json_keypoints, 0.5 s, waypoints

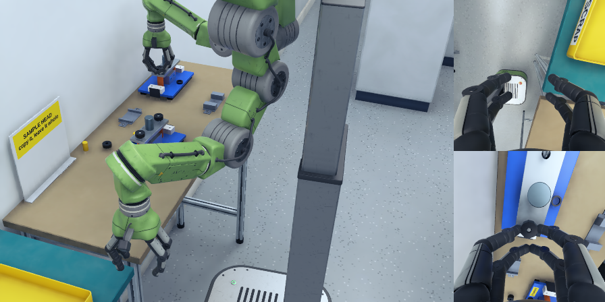R 489 -375 981, 0 0 -100, -99 -13 0, 22, tips 18 -19 146, 18 19 146, -18 5 143, -18 -6 143. L 223 505 986, 0 0 -100, 100 6 0, 60, tips 18 38 147, 18 -38 147, -18 -38 147, -18 38 147. Base. Camera -123 1251 1836, 18 -80 -57, -97 -23 2
{"right": {"points": [488.5, -374.3, 1100.8, 509.9, -371.8, 980.9, 468.1, -377.4, 980.7], "thumb": [18.4, -19.2, 146.2], "index": [18.4, 19.0, 146.3], "middle": [-18.4, 5.5, 143.0], "ring": [-18.4, -6.0, 143.1]}, "left": {"points": [223.2, 504.4, 1106.0, 263.1, 507.0, 986.0, 183.2, 502.1, 986.0], "thumb": [18.4, 38.1, 146.8], "index": [18.4, -37.9, 146.9], "middle": [-18.4, -37.9, 146.9], "ring": [-18.4, 37.9, 146.8]}, "base": [0.0, 0.0, 0.000]}

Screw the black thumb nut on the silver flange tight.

{"right": {"points": [505.6, -381.7, 1101.0, 513.6, -393.0, 981.0, 496.6, -371.3, 981.0], "thumb": [18.1, -12.8, 144.2], "index": [18.4, 10.0, 143.3], "middle": [-18.4, 3.7, 142.8], "ring": [-18.4, -5.1, 142.6]}, "left": {"points": [223.5, 504.2, 1106.1, 263.9, 506.7, 986.1, 183.1, 501.8, 986.1], "index": [18.4, -38.2, 146.9], "middle": [-18.4, -38.2, 146.9], "ring": [-18.4, 38.3, 146.9]}, "base": [0.1, 0.1, 0.000]}
